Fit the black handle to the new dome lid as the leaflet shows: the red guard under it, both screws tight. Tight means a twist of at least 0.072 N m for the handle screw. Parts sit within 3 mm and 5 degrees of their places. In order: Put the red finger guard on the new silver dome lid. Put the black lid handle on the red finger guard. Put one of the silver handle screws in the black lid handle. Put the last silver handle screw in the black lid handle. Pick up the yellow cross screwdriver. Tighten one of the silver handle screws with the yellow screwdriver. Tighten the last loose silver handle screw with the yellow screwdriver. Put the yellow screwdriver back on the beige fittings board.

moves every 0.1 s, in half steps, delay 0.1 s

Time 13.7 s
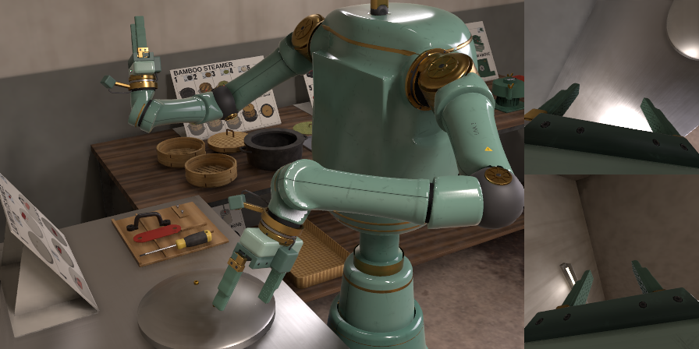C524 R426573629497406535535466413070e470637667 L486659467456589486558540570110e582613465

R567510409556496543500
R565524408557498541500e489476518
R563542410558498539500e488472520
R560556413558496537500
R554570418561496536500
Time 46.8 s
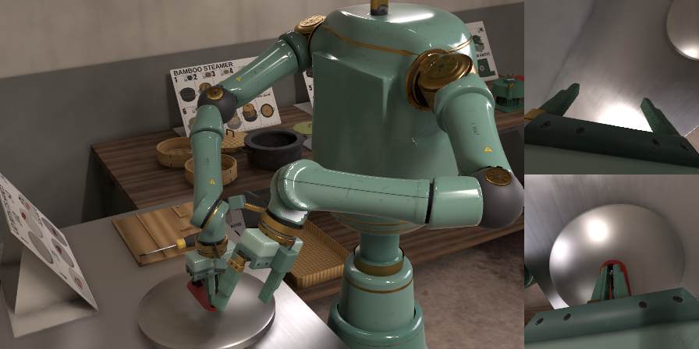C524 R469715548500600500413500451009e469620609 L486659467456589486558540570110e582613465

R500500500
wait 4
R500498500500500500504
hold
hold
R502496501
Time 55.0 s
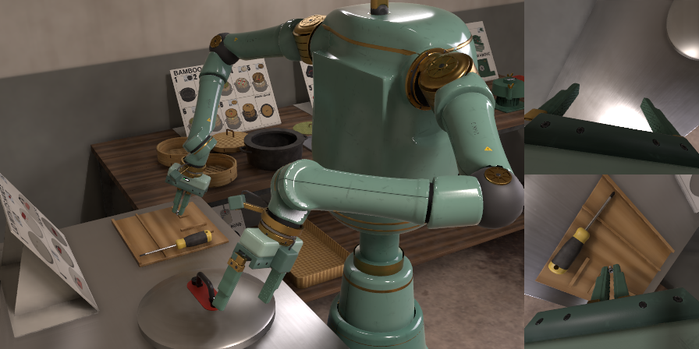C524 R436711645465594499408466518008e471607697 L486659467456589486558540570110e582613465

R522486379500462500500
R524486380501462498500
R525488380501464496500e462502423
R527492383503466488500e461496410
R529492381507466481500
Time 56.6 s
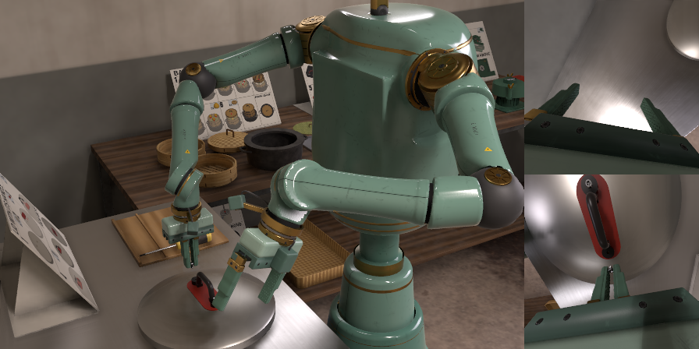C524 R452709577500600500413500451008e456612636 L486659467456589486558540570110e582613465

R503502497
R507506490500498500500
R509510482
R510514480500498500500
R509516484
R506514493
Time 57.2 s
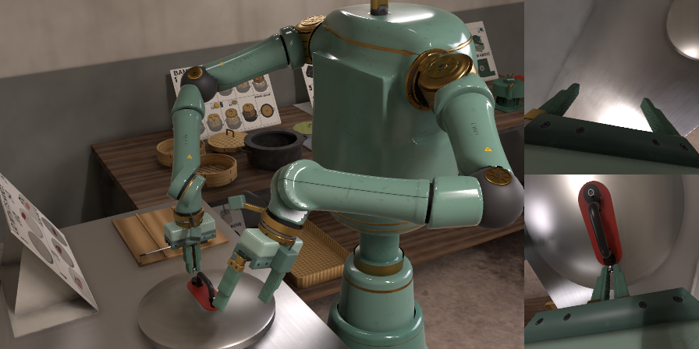C524 R454712573500600500413501450008e457614633 L486659467456589486558540570110e582613465

R502512499
R500512500
R500510500
hold
hold
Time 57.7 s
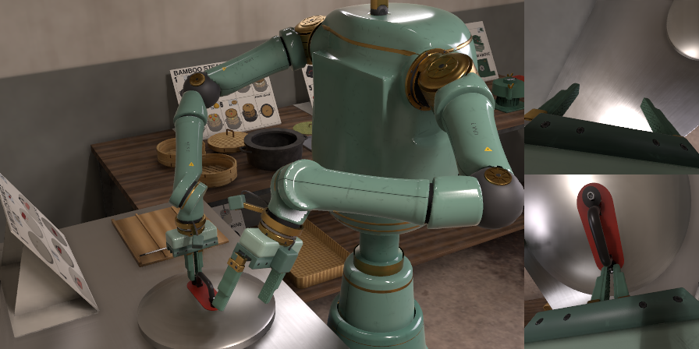C524 R455715572500600500413500450008e459617631 L486659467456589486558540570110e582613465

R500500500
hold
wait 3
R502500501500498500504
hold
R500498500
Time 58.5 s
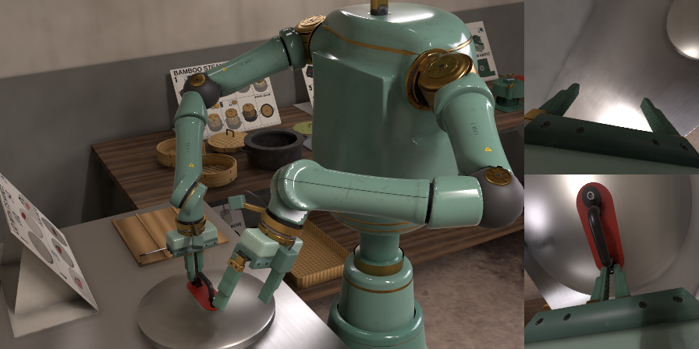C524 R455716572500600500414500449012e459617631 L486659467456589486558540570110e582613465

R500494500
R500490500499502502504
R501478502
R501464502
R498450506498504499500
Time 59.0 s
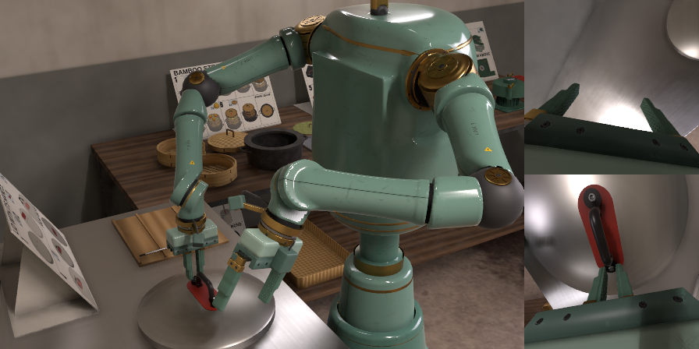C524 R455713572499600500414500450016e458615632 L486659467456589486558540570110e582613465

R494442515498510499506
R487448532496522501500
R478460550493534504508
R468480568487550509500
R461498580484562514507
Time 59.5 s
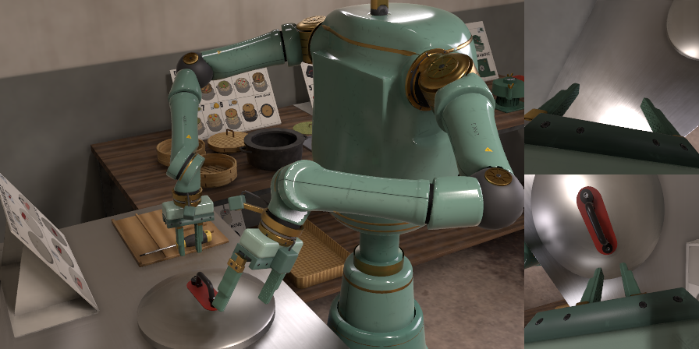C524 R452700579497600496407496465030e454606643 L486659467456589486558540571110e582613465

R462510585484568514500
R465516581485570510506
R467520580491572504500
R471524581498572493504
R478526579505568481500
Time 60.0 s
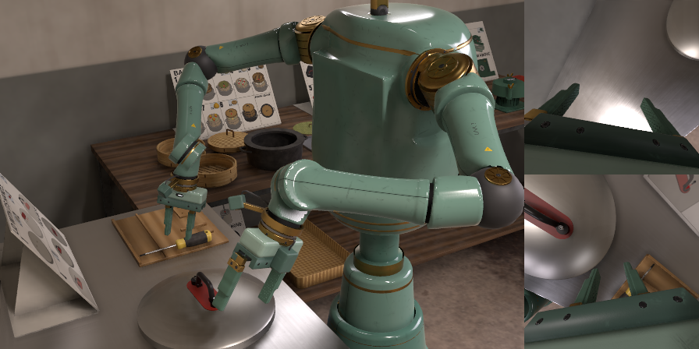C524 R441702600483598490405486529043e457609668 L486659467456589486558540570110e582613465

R483528576511564470500
R490532574517562461500
R495536569520556458500
R500538560521550462500
R502536551519542470500
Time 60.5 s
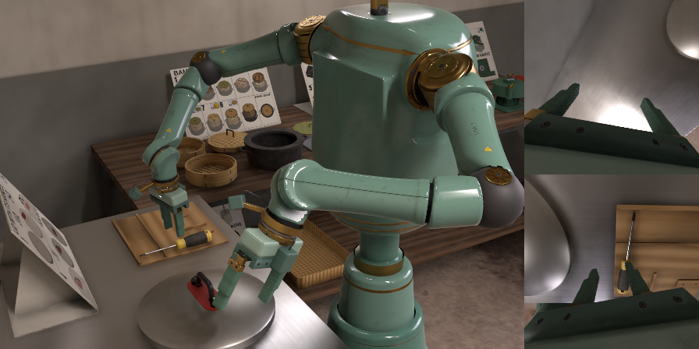C524 R437711621511599507438502578047e459614670 L486659467456589486558540570110e582613465

R504530537514530479500
R504524524510520486500
R501512513
R501504504502502499500
hold
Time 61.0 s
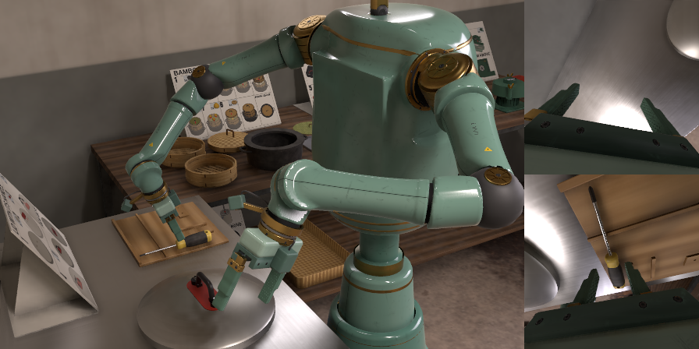C524 R437719630532594513460501592047e459621663 L486659467456589486558540570110e582613465

hold
R501506502499498502503
R503514503501498502497
R507522504502500501497
R509528505500500500497
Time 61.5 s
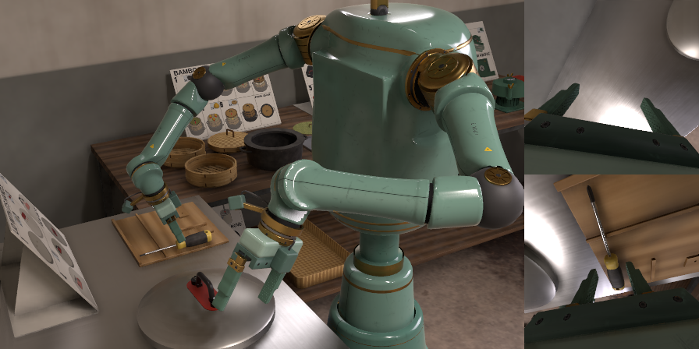C524 R438720630531594514459500591045e460622663 L486659467456589486558540570110e582613465

R509528505500498500497
R509524507
R507518504
R504510501
hold
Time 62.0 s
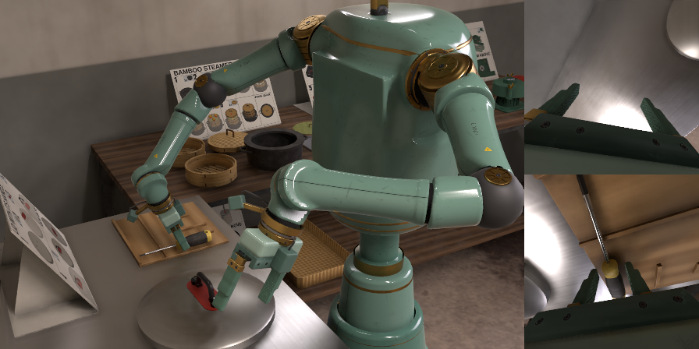C524 R440727631531594514459500591048e461626661 L486659467456589486558540570110e582613465

R500500500499500502497
hold
R500498500500500500497
hold
R500500500500500500497
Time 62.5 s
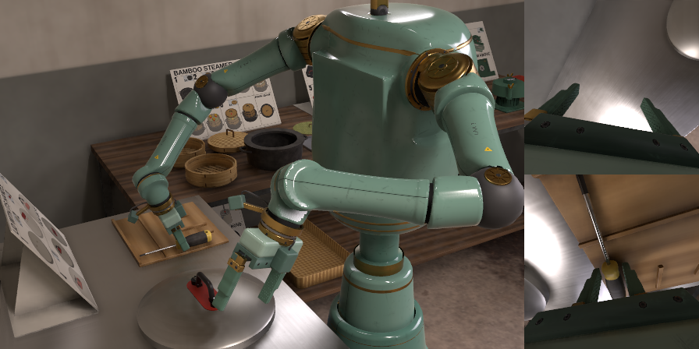C524 R440728631531594514459500591039e462626661 L486659467456589486558540570110e582613465

hold
hold
hold
R502498501500500500465
hold
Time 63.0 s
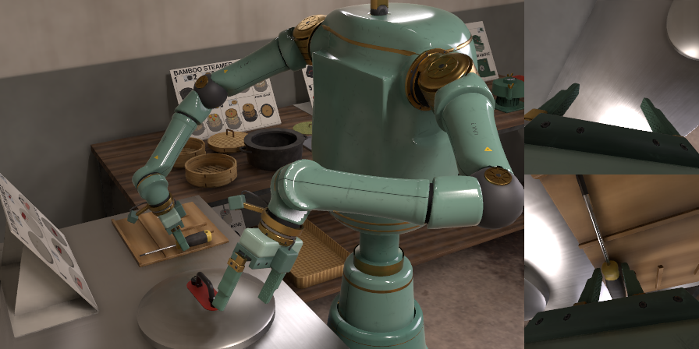C524 R440728631531594514459500591027e462627661 L486659467456589486558540570110e582613465

hold
hold
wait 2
R500490500
R500480500
R502466501
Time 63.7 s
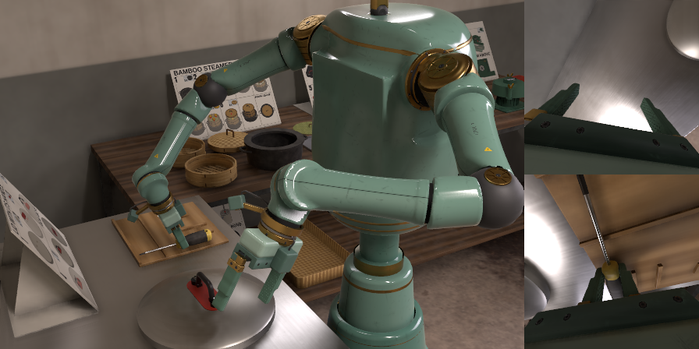C524 R440726631531594514459500591027e461626662 L486659467456589486558540570110e582613465

R502456501
R500462500
R500474500
R502488501
hold
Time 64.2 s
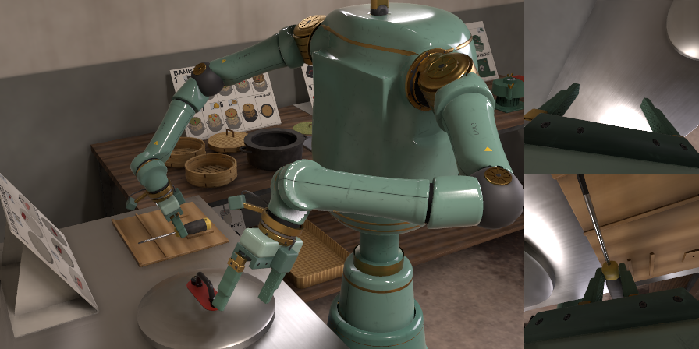C524 R440718631530594514459500591027e460620666 L486659467456589486558540570110e582613465

hold
R500498500
R501496498498502499500 L501498502500500500497
R502488492496508499500 L498500516502502501500
R505478483494516498500 L493500533504504501493
R507464467490530497500 L485500560508508502500
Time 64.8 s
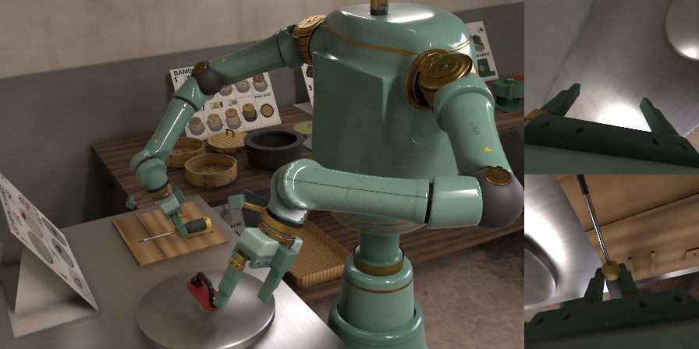C524 R440717631531594512461501592027e460619667 L485659468455589487559540570107e582613466

R512454451485542494500 L480498584510512501490
R515448438480554490500 L476496607515516500500
R519446426475564485500 L473494623520518502490
R517450424472564480500e514500533 L472494627522522504500
R515452423469564477500 L473494632524524505490
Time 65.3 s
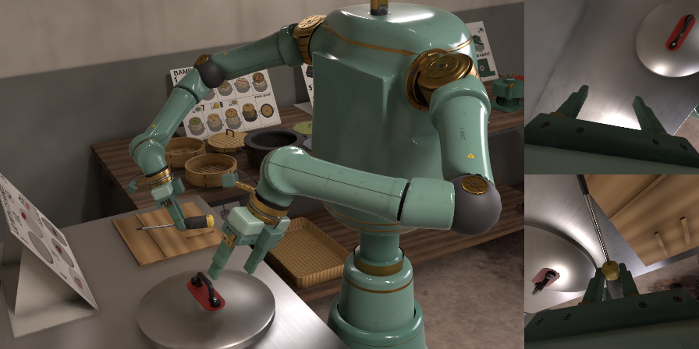C524 R444704616538591484504516599027e461617675 L480659493454589503567532567080e573617468

R516456421469562470500 L473492634527524506500
R516456421470560467500 L473492634527524506494
R517452419471558463500 L472494629526524505500e447542539
R515450419472554461500 L472496629526524505500
R515452425475544462500 L470504629525522507500
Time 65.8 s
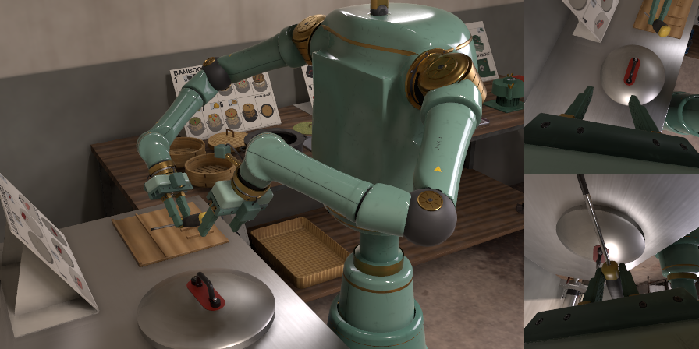C524 R448692594539570439563528572027e466621681 L472657529454582534579521557064e559627476

R515456433481536465500 L468510622523518507500
R510466449486526475500 L468516605519516505500
R507478467492516485500 L472520586513512506503
R505490483496508493500 L479518561509508505500
L488514536505504504495
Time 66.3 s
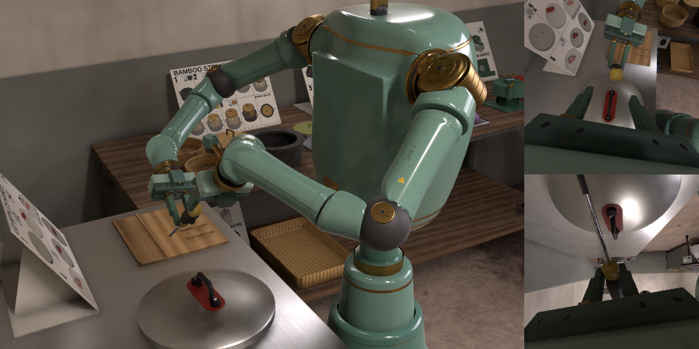C524 R451682579533549420587516546027e468626681 L463660560458572556587515546067e545636490

R501498498498500499500 L496508515
R502498501
L500500500
hold
hold
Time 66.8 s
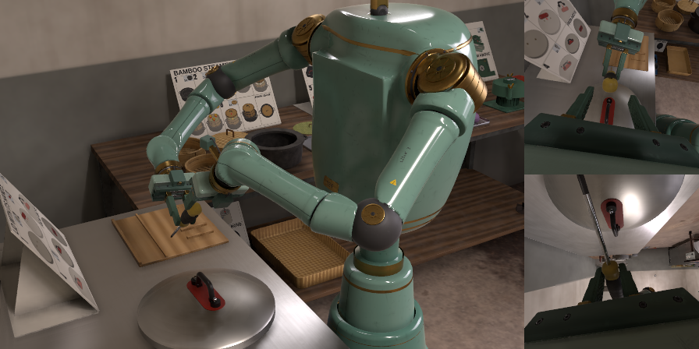C524 R451681578533548419588515545027e468626681 L461662565458570558588515545062e543638494

hold
L497502503500500500503
L493508509500502500495
L487514517
L481522522501500498496
L480526526
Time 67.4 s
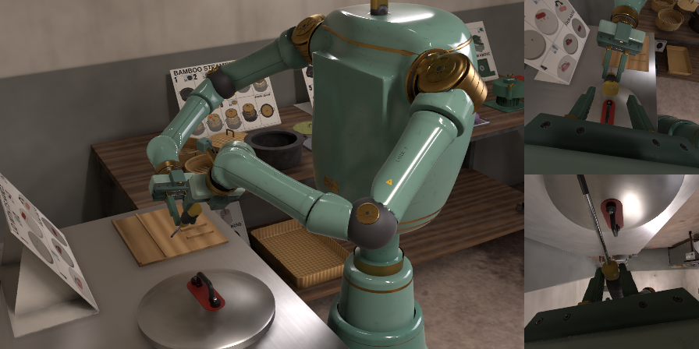C524 R451681578533548419588515545027e468626681 L459665568459570559589515544053e542639496

L480530528500500500494
R500498500 L482530528e488518536
L484528527500500500496
L486524521500500500500
L489520518
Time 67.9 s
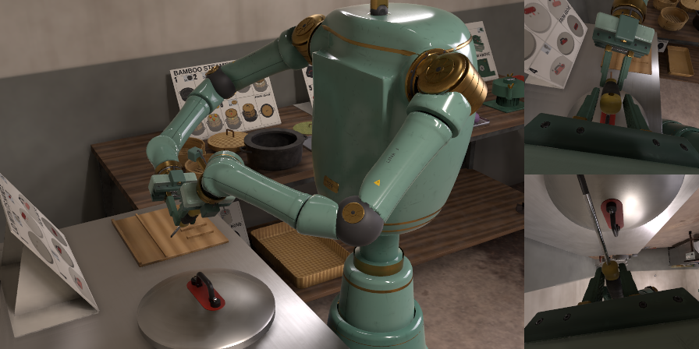C524 R451681578533548419588515545027e468626680 L454673575460570559589514544043e538642504

L495512511
L498506506
L499502502
L500500500500500500503
hold
L500500500500500500460
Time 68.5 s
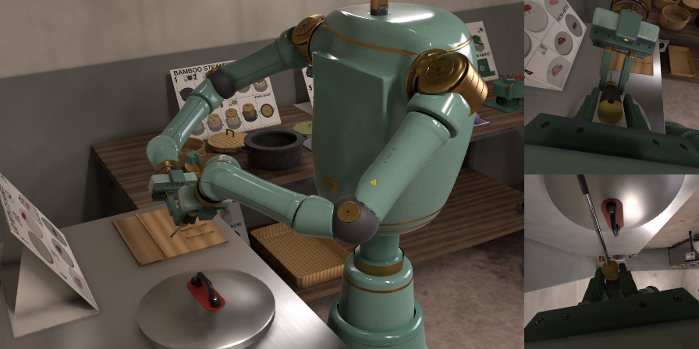C524 R451681578533548419588515545027e468626680 L452676577460570559589514543043e536643508

L500500500500500500460
L502498501500500500460
L502498501500500500467
hold
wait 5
R500500500500500500505
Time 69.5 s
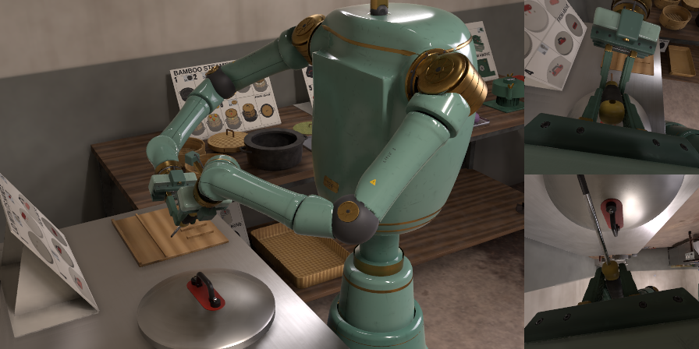C524 R451681578534548419588515545027e468626680 L452676577460570559589514544032e536643508

hold
R499498502502500501515
R499496504502500501514
R497492512500500500507
R492486523
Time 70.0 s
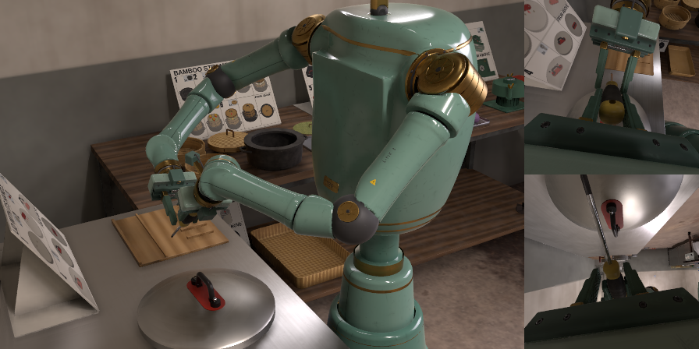C524 R451681579534548419588515545041e468626681 L452676577460570559589514543032e536643508

R487476538 L505496495496500499500
R481468553 L511492484491502495500
R476462562 L519484468480504488500
R475458568 L530476454468506481500
R476460564500500500504 L538476440455506475500
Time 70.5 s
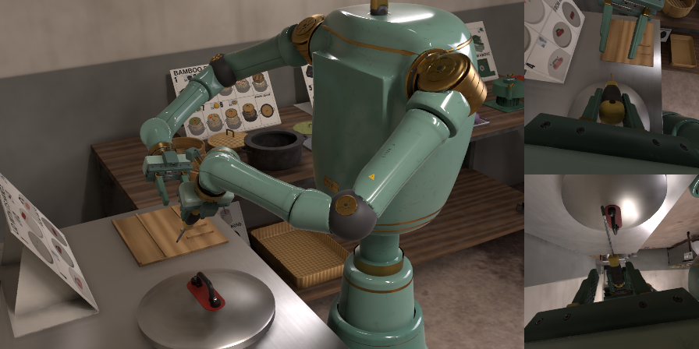C524 R446673592533548419588515545049e470620688 L455673572465579551591513540032e535639504

R477466558 L546478426443510467500
R484474543498500499497 L545486421443510465500
R490482528 L541496428451508467500
R496490515 L532506445461506475500
L523510463472504482500
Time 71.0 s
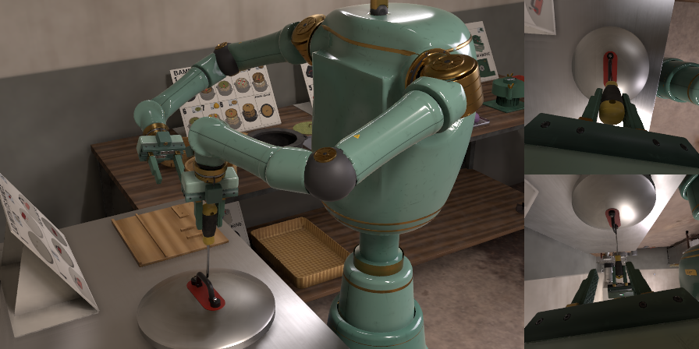C524 R441666604533548419588515545050e472614696 L466671553493599510596503529032e524616498

L512510479484502491500
L505504491
hold
hold
L502498501
L500498500501484498500
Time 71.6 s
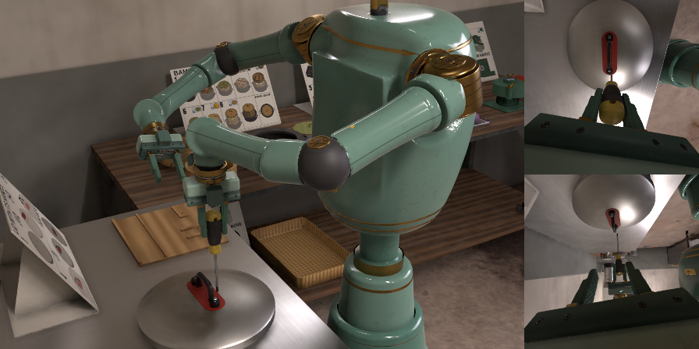C524 R441665604533548419588515545050e472614696 L469672549499600500596501527032e522612500

L500498500501456498500e503518505
L502500501500426500500
L500500500500404500500e503516503
L499500502500390500500e501508502
L499500502500388500500e499502502
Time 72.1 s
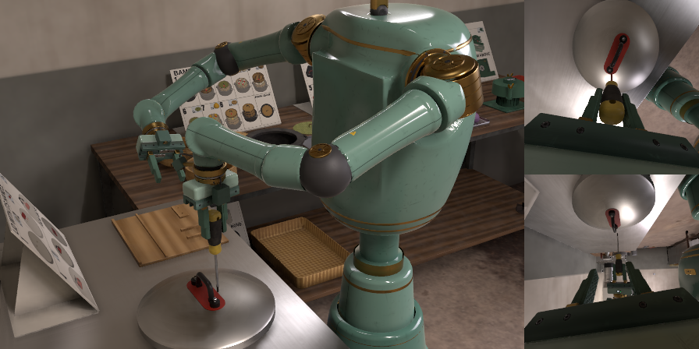C524 R441666604533548419588515545050e472614696 L468672549500600500570500572032e523615500

L498498501500388500500e499496502
L498498501500386500500e497496503
L499498502500388500500e499500502
L501500498502390501500e498502501
L498498499502388501500e498498501
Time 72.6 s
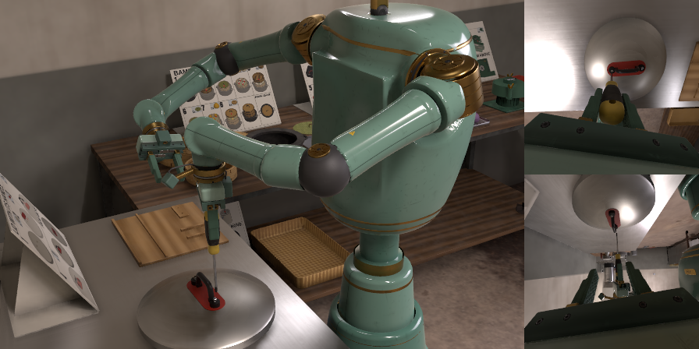C524 R441666604533548419588515545050e472614696 L468672550500600500470500595032e522616501

L496498501501388498500e499500504
L496498501501388498500e498502506
L499500502500388500500e499500502
L499500502500388500500e498496499
L500498500502386501500e498498499
